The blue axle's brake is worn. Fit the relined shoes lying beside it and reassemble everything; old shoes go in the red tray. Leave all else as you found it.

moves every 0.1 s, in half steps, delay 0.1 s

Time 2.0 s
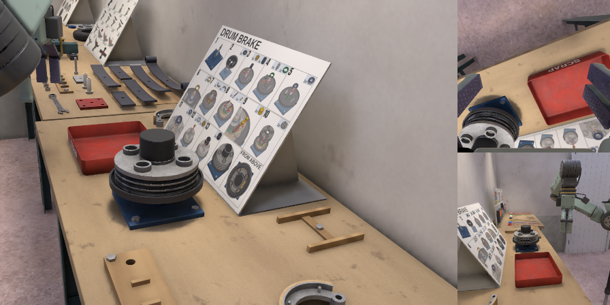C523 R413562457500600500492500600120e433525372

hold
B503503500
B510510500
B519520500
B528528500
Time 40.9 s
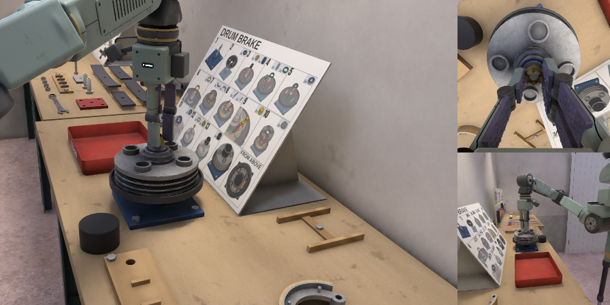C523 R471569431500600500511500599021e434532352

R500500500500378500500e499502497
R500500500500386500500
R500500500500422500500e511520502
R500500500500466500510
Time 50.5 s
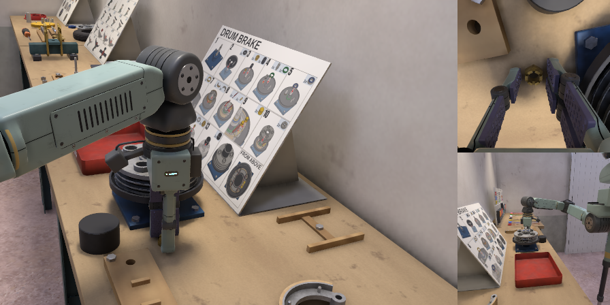C523 R479598402500600500475500597032e419549335

R500420500
R499418502e500452512
R499416502500502500527
R499416506499514502500
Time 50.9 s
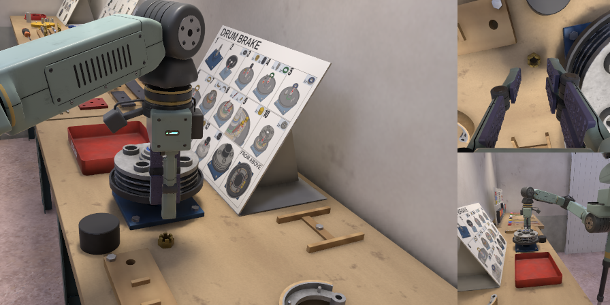C523 R479583402500600500475500597032e419541337

R496422514500532504500
R490434543501564506500
R480454570501592506500e507426542
R478472585500604507500e502422546
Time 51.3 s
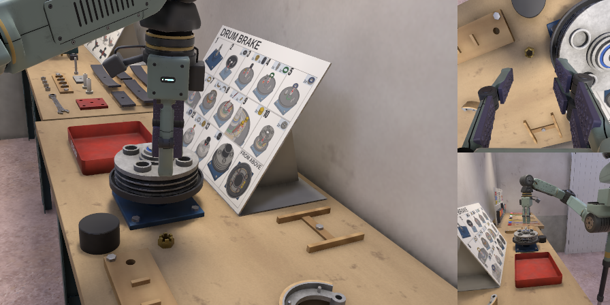C523 R478565406498600500499500600057e420530342

R476482589503606507500e509442543
R477498587504606505500e526484530
R476514584506602506500e537514520
R486532557505574503500e535536505
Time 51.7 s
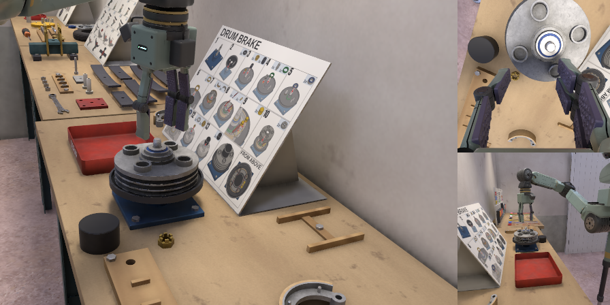C523 R473561424496600503568500574059e423518350

R493544526503542502500e520536494
R499536506
R500518500502504501500
hold
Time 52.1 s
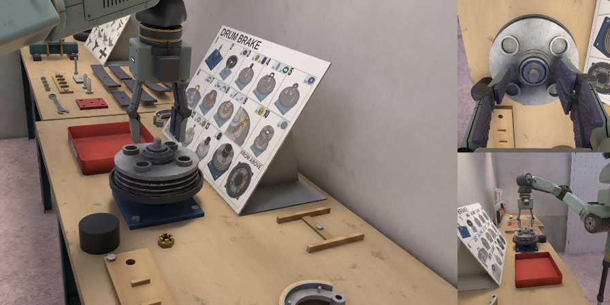C523 R471568431496600507590500544059e428524351

hold
hold
hold
R500516500
